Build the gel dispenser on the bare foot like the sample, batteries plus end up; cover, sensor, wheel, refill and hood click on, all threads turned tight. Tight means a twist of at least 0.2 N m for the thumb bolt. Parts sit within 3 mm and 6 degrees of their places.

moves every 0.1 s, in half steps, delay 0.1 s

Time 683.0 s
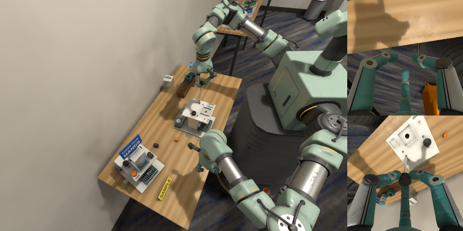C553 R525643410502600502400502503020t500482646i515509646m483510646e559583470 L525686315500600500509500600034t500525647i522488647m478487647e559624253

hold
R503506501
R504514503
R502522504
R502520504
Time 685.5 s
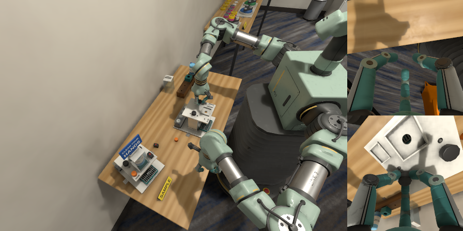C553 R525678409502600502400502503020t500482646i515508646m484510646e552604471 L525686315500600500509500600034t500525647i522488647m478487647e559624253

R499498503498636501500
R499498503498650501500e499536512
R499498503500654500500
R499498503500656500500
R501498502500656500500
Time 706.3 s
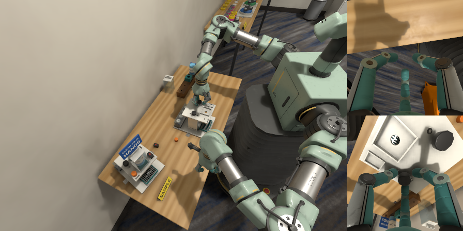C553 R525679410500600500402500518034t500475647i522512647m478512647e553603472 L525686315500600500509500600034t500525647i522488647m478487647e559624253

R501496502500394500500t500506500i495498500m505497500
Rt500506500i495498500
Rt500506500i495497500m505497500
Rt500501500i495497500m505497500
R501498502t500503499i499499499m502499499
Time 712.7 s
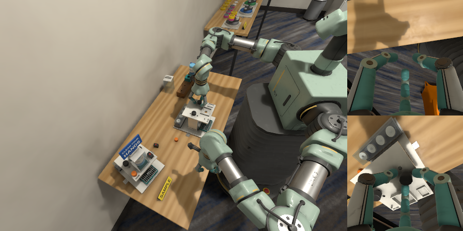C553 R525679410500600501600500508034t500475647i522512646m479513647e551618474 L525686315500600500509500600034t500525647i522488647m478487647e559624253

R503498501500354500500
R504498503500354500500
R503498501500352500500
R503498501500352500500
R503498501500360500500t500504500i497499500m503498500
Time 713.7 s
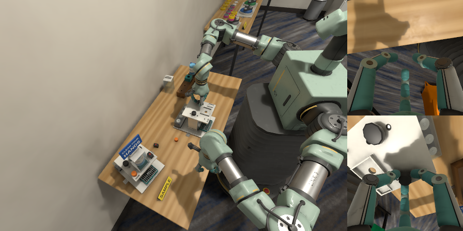C553 R525679410500600500491500600025t500481647i518510646m481510647e552607473 L525686315500600500509500600034t500525647i522488647m478487647e559624253

Rt500499499i496498500m500501499
Rt500505498i495497497m508496497
Rt500514494i486492492m518490491
Rt500518492i481489488m522488488
R503498501500508500500i482490489
R503498501500548500500e498518501
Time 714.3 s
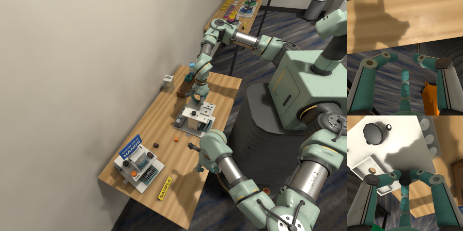C553 R525679410500600500491500600021t500483646i516508646m483510647e552607473 L525686315500600500509500600034t500525647i522488647m478487647e559624253

R504498503500596500500t500515493m520488489
R504498503500632500500
R504498503500650500500
R503498501500656500500
R503498501498658501500t500517491i479490487m521486487
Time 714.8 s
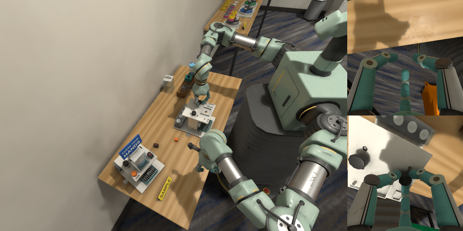C553 R525679410500600500560500580021t500483646i516508646m483510646e552611474 L525686315500600500509500600034t500525647i522488647m478487647e559624253

R503498501500658500500t500519490i476489485m524485485
R503498501500658500500t500521489i474487483m526483483
R504498500500658500500
R504498498500658500500
R504498498500658500500i474488483
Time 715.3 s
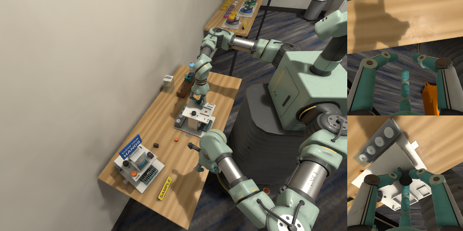C553 R525679410500600500598500483020t500483646i516508646m484510646e552618475 L525686315500600500509500600034t500525647i522488647m478487647e559624253

R502498499500658500500e497548495 Le496502502
R502498499500658500500
R501498497500652500500
R501498497500626500500
R501498497500596500500t500521488i472490483m524482483
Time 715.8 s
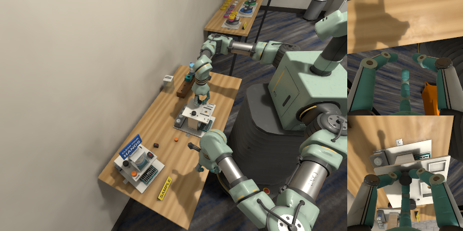C553 R525679410500600500531500405020t500483646i517507646m485511646e551627475 L525686315500600500509500600034t500525647i522488647m478487647e559624253

R502498499500572500500i472492484m523481483
R502498499501562502500
R501498497501558502500t501521488m521479483
R501498497500556500500t501521488i470494483
R501498497498556501500t501521488m520478483
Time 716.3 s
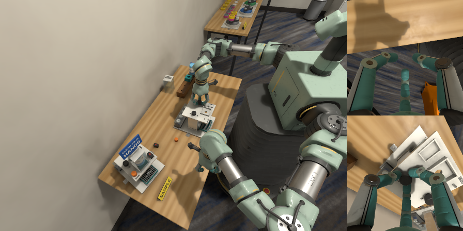C553 R525679410500600500480500402020t500483646i518505646m487512646e551631474 L525686315500600500509500600034t500525647i522488647m478487647e559624253

R501498497498552501500t501522488i469496484
R501496497500538500500t501521488m519477483
R501496497501522502500
Rt501521488i468498483m518475483
Rt501521488
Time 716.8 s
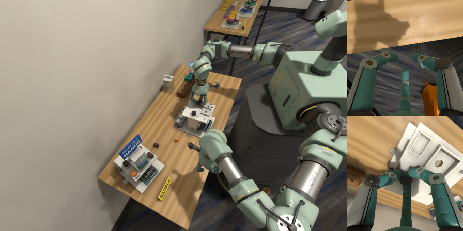C553 R525679410500600500454501411020t500483646i518505646m487513646e551634473 L525686315500600500509500600034t500525647i522488647m478487647e559624253

Rt501521488i468499483m517474483
Rt502521488
R501496497498496501500t501511495i482498493m511487493 L503488501
R501496497498486501500t500500501i500499500m501500500 L501468502500498500500
R501496497500482500500t500499500i501501500m499501500 L490456519500494500500
Rt500498500i502502500m498501500 L468458548500490500500
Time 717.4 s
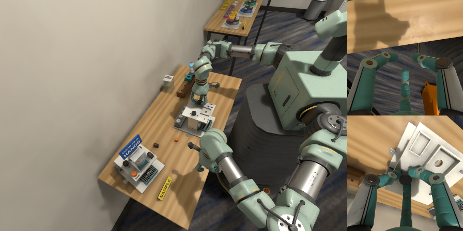C553 R525679410500600500456500410021t500482647i519504646m487513646e551634474 L525684315500600500509500600034t500525647i522488647m478487647e559624253

R502488499t500497499i502503500m497502500 L447478581500486500500
R502468499t500496499i503504500m495501500 L430504608500482500500
R502440512t500493499i505506500m493502500 L420526625500478500500
R504414529t500486500i511510500m486504500 L415538632500476500500
R507412566t500484500i512511500m485506500 L413542633499476503500
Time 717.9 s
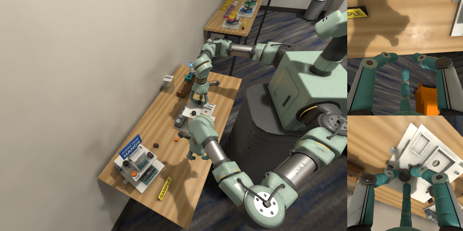C553 R525675410500600501461501408032t500476646i523509646m481515646e551630473 L514682330501600500498500600034t500525647i522488647m478487647e546623268

R513434608m488504500 L414544634499476503500
R515462643t500494500m493502500 L416546634499476503500
R518480662 L416548634501476502500
R518488669 L424560618501478502500
R519490668 L440578589501482502500
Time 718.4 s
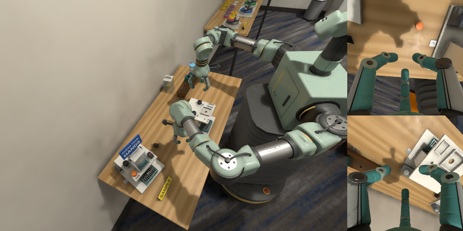C553 R527663431500600500461500408063t500460646i534519646m466520647e562621489 L496691358501600500481500598034t500525647i522488647m478487647e532629298

R518492666 L461586556499488503500
R517492664 L482580525
R517502655 L493558508501496502500
R517520638 L500532500
R513540604
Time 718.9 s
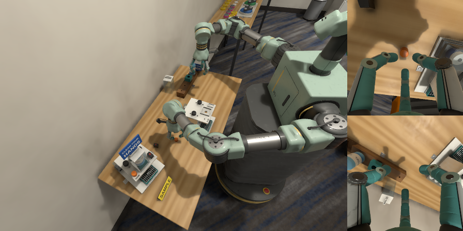C553 R530662465500600500461500408063t500460646i535520646m466520647e584619507 L488707370501600499473501596034t500525647i522488647m478487647e531638315

R507552562 L501502497501500502500
R503546528
R502528508
hold
hold
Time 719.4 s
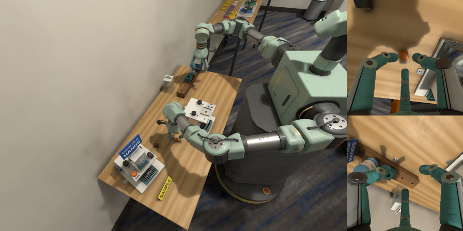C553 R531671479500600500461500408063t500460646i535520646m466520647e593623512 L488709370500600500472500596034t500525647i522488647m478487647e531640315

hold
hold
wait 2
R502498495 L503498496
R501498493
hold
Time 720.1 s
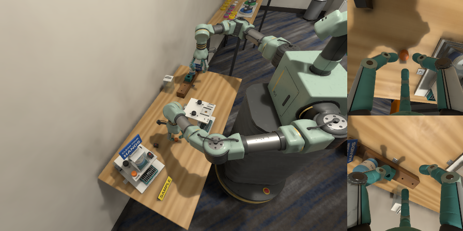C553 R531672479500600500461500408063t500460646i535520646m466520647e593623512 L488709370500600500472500596034t500525647i522488647m478487647e531640315

hold
hold
hold
L503512496
L502526495
L502538495
